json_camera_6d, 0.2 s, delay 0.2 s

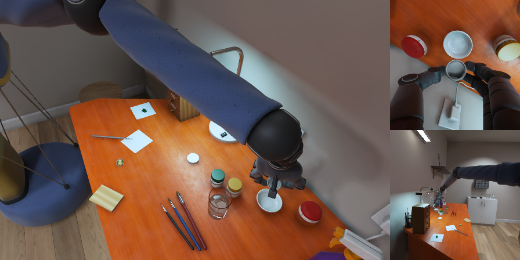R 245 153 695, 25 47 85, -89 -25 39, 36, tips 0 -30 176, 15 30 178, -15 29 178. Camera 1441, 4 -70 -72
{"arm": {"position": [0.245, 0.153, 0.695], "rotation": [-0.394, 0.849, -0.353, -0.885, -0.248, 0.394], "gripper": 0.036, "thumb": [0.000, -0.030, 0.176], "index": [0.015, 0.030, 0.178], "middle": [-0.015, 0.029, 0.178]}}

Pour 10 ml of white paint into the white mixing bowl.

{"arm": {"position": [0.256, 0.165, 0.706], "rotation": [-0.433, 0.851, -0.297, -0.855, -0.284, 0.433], "gripper": 0.022, "thumb": [0.000, -0.014, 0.171], "index": [0.015, 0.017, 0.174], "middle": [-0.015, 0.017, 0.174]}}
